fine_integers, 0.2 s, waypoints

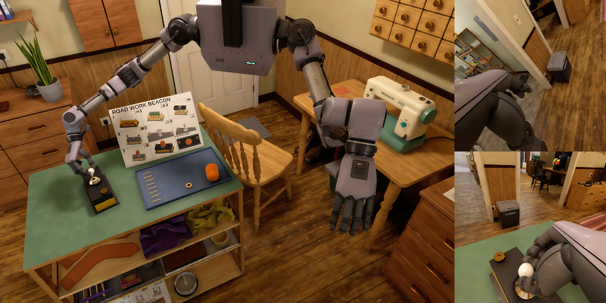R 423 -578 156, 0 50 -87, 100 -4 -2, 19, tips 14 25 124, 21 59 125, 5 59 125, -12 43 55, -28 40 51. L 592 424 470, 0 0 -100, -100 0 0, 96, tips 15 12 123, 26 -105 124, 5 -106 125, -16 -106 122, -40 -102 103. Base. Camera 1105 357 1050, -71 -29 -65, -34 94 -5
42272,-57775,15593,-19719,-18789,-4998,1912,1404,2478,12420,2149,5889,12518,500,5889,12500,-1180,4303,5544,-2762,3959,5112,59217,42432,46994,-22212,22208,5,9600,1502,1200,12308,2592,-10545,12443,500,-10621,12530,-1612,-10634,12168,-3973,-10203,10318,0,0,0

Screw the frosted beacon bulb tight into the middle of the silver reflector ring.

42532,-58344,14700,-19927,-18449,-5037,451,1492,3346,12235,2153,5337,12336,500,5389,12300,-1158,4222,5603,-2762,4059,5113,59217,42448,47003,-22215,22215,-12,9600,1500,1196,12309,2592,-10542,12444,500,-10618,12530,-1612,-10634,12168,-3972,-10202,10319,19,-5,-1
